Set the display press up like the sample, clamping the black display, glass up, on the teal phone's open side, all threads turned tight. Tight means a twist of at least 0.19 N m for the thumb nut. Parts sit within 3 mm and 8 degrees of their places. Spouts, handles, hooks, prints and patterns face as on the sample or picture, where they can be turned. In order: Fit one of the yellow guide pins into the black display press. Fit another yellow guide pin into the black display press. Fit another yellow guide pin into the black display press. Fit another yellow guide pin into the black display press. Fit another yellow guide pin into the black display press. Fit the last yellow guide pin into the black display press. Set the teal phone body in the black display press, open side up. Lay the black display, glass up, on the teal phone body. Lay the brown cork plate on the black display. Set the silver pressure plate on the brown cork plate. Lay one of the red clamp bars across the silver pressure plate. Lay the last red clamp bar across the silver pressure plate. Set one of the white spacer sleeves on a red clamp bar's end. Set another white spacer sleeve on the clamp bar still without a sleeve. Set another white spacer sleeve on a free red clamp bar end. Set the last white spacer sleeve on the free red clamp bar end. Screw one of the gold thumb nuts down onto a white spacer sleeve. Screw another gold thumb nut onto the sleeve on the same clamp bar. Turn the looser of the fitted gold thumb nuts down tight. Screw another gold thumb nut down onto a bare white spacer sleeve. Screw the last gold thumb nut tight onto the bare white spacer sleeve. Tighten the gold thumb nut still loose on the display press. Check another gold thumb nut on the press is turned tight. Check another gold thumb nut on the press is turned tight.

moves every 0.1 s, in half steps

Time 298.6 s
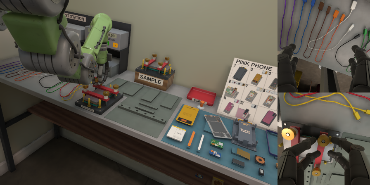C528 R466604470500600500511500599034t519475647i518525647m482519645r482482645e460561395 L369588517500600500600500495126t518574647i518426647m482426647r482574647e371540441

R500496515500378500500m500505501r500494501
R493496514500378500500
R491498513500378500500
R486498510502378500500
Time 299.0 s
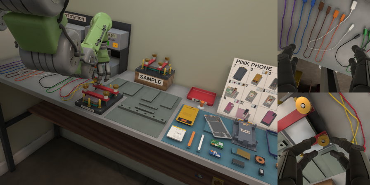C528 R465604473500600500430500572034t519475647i518525647m482524646r482477646e460557398 L369588517500600500600500495126t518574647i518426647m482426647r482574647e371540441

R483498506502378500500
R482498501500380500500t499501499
R483498498500378500500
R482498494500378500500
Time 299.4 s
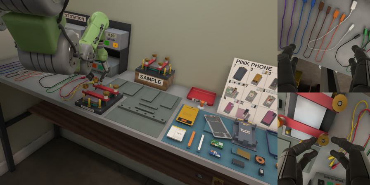C528 R462604475500600500400500492033t518476647i518525647m482524646r482477646e458555398 L369588517500600500600500495126t518574647i518426647m482426647r482574647e371540441

R483500490500378500500
R484498487500378500500
R487498483500378500500
R491498482500378500500
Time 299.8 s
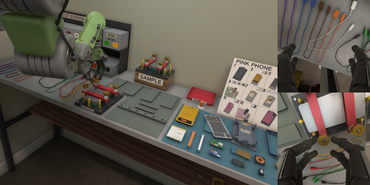C528 R458604473500600500443500418033t518476646i518525647m482524646r482477646e456554396 L369588517500600500600500495126t518574647i518426647m482426647r482574647e371540441

R495498479500378500500
R498498478500378500500
R503498479500378500500
R507500480500378500500
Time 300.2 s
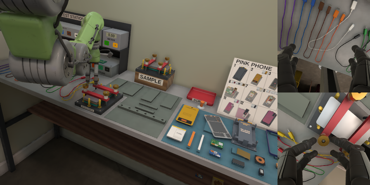C528 R458604469500600500527500404033t518476646i518525647m482524646r482477646e456553392 L369588517500600500600500495126t518574647i518426647m482426647r482574647e371540441

R510500481500378500500
R513498484500378500500
R517498487500378500500
R518498489500378500500
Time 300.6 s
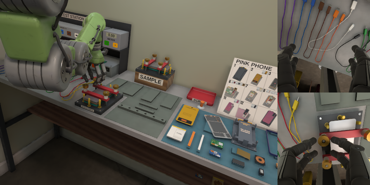C528 R460604466500600500591500459033t518476646i518525647m482524646r482477646e457551389 L369588517500600500600500495126t518574647i518426647m482426647r482574647e371540441

R519498493500378500500
R518498498500378500500
R517498502500384500500
R513498501500426500500
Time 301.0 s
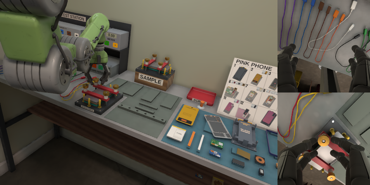C528 R464604466500600500590500543033t518476646i518525647m482524646r482477646e459548389 L369588517500600500600500495126t518574647i518426647m482426647r482574647e371540441

R506498499500470500500
hold
hold
R500498498500506500500t500502500i500496499m500498500r500502500
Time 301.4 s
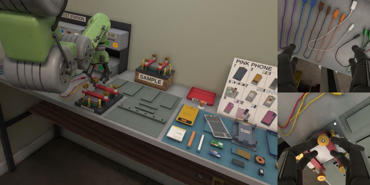C528 R465604466500600500584500554033t518476646i518525647m482524646r482476646e459547389 L369588517500600500600500495126t518574647i518426647m482426647r482574647e371540441

R497500497500510500500t500504500i500494499m500496500r500504500
R497500497500510500500
R499498496500518500500t500504500i500496500m500496500r500504500
R493496496502556500500t500504500i500501500m500496500r500504500
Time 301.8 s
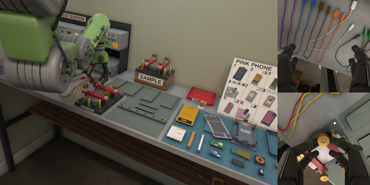C528 R464604466500600500588500547025t518479646i518520646m482520646r482480646e459547389 L369588517500600500600500495126t518574647i518426647m482426647r482574647e371540441

R486498493502596500500t500499500m500496500r500504500
R482498494500616502500t501504499i500495499m500496499r500504499
R484500500500622502500t501509497i500484495m500488496r500512496
R483500504500624500500t500516494i500477491m500481492r500519492
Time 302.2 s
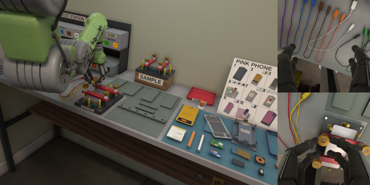C528 R461604466500600500596500473022t518481646i518519646m482514645r482486645e457551389 L369588517500600500600500495126t518574647i518426647m482426647r482574647e371540441

R483500506500624500500t500515494i500478491m500483492r500517492
R486498512500622500500t500517493i500476490m500487494r500513494
R491498513500622500500m500490495
R494498516500624500500t500516494
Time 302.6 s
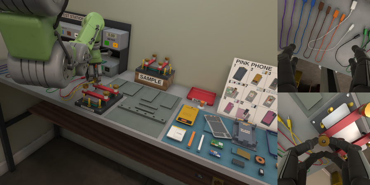C528 R458604468500600500540500408020t518483646i518518646m482506642r482495642e456553392 L369588517500600500600500495126t518574647i518426647m482426647r482574647e371540441

R498498515500624500500
R502498516500622502500
R506498515502622500500
R510498514502624500500
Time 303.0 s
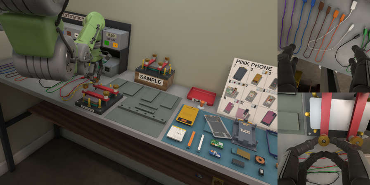C528 R458604472500600500454500411020t518483646i518518646m482506642r482495642e456554396 L369588517500600500600500495126t518574647i518426647m482426647r482574647e371540441

R513498511500624500500
R517498508500622502500
R518498506500622500500
R518498499500624500500
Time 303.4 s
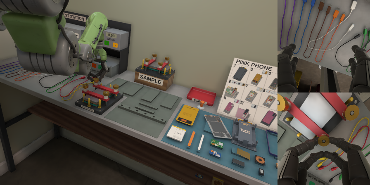C528 R461604474500600500402500479020t518483646i518518646m482506642r482495642e458555398 L369588517500600500600500495126t518574647i518426647m482426647r482574647e371540441

R520498497500622500500
R519498493502622500500
R518498489500624500500
R515500486500624500500i500477491m500490496r500509496
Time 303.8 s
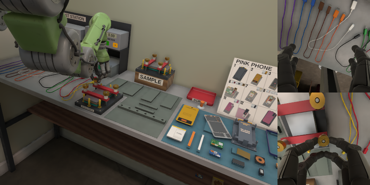C528 R465604473500600500422500562020t518482646i518518646m482506642r482495642e459557398 L369588517500600500600500495126t518574647i518426647m482426647r482574647e371540441

R512498483500624500500
R507498480500622500500
R505500478500624500500t500515494i500479491m500492496r500509496
R501500479500624500500i500480492m500493497r500507497
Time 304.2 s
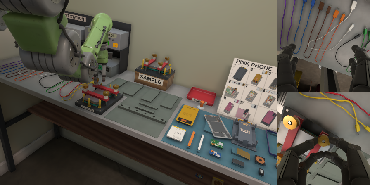C528 R466604470500600500499500600020t518482647i518518646m482506642r482494642e460561395 L369588517500600500600500495126t518574647i518426647m482426647r482574647e371540441

R497500478500622500500t500514495i500481493m500494497
R493500479500622500500t500513495i500482493r500506497
R490500484500614500500m500495497
R493500489500574500500i500482493m500495498r500505498
